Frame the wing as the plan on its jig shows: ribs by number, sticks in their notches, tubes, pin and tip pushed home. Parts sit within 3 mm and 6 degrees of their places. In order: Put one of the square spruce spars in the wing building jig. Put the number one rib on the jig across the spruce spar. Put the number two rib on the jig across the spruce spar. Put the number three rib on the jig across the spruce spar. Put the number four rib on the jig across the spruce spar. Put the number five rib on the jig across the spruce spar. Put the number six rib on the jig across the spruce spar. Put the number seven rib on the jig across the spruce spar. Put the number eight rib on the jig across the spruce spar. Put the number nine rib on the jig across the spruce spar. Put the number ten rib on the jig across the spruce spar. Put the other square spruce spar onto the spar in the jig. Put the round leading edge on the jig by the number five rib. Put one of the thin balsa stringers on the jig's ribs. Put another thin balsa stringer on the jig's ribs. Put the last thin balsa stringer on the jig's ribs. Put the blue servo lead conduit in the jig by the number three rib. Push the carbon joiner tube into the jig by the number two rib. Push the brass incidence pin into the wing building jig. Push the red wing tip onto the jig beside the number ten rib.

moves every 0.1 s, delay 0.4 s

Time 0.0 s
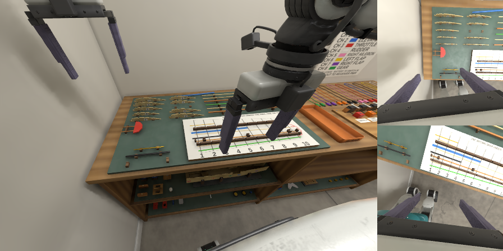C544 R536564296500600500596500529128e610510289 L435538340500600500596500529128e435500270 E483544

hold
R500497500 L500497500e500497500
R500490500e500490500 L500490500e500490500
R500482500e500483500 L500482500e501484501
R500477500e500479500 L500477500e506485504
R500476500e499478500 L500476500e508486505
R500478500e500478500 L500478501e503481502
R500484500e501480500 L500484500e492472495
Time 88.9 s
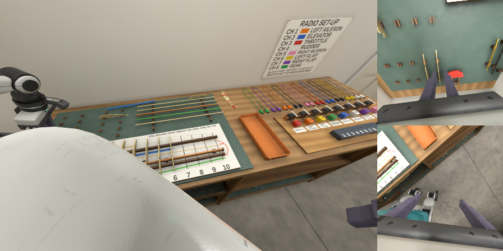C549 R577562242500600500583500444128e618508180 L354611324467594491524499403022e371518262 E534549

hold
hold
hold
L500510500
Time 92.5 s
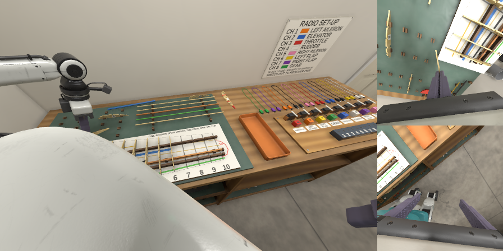C549 R577562242500600500583500444128e618508180 L400603321474594477568500426002e373523279 E534549

L555500496500483499500
L555500497500482499500
L554500497500482499500
L554500497500482499500
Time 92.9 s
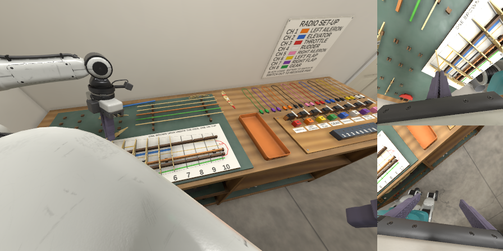C549 R577562242500600500583500444128e618508180 L424603319481594471585501447002e378529293 E534549

L554500497500482499500
L555500497500483499500e530514526
L555500497500483500500e532511525
L554500497500482500500e533511522
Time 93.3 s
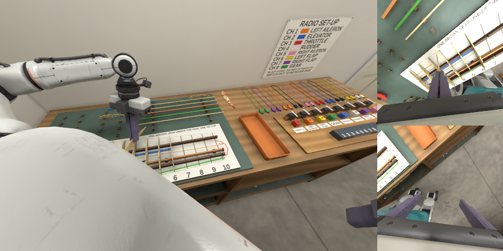C549 R577562242500600500583500444128e618508180 L449603317490594467596500471002e387538307 E534549

L552502497500483499500
L543508498500486499500
L532514499500489499500
L518518499500494499500
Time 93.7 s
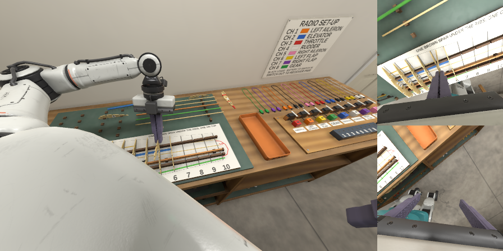C549 R577562242500600500583500444128e618508180 L473603315498594465600501497002e402545320 E534549

L506519500
L500514500
L500506500
L499502500
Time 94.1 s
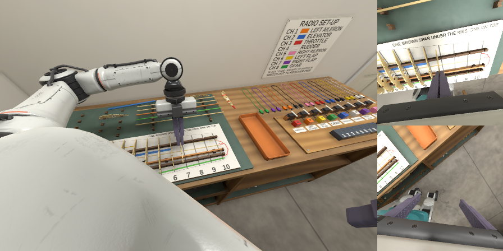C549 R577562242500600500583500444128e618508180 L492606314506594465598500519002e414550326 E534549

hold
hold
hold
hold
